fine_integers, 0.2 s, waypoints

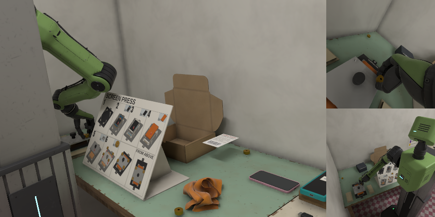R 257 -463 49, 0 0 -100, 1 -100 0, 18, tips 14 31 124, 24 63 125, 6 64 126, -10 40 61. Base. Camera -1016 350 528, 67 -70 -26, -74 -66 -10
25715,-46341,4904,31391,123,-2,1753,1432,3080,12391,2384,6294,12487,573,6371,12551,-977,4000,6149,0,0,0

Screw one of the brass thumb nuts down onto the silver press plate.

25664,-46433,4906,30590,7755,-75,474,1547,3120,12476,2318,6260,12591,609,6231,12533,-977,4004,6617,6,-7,4
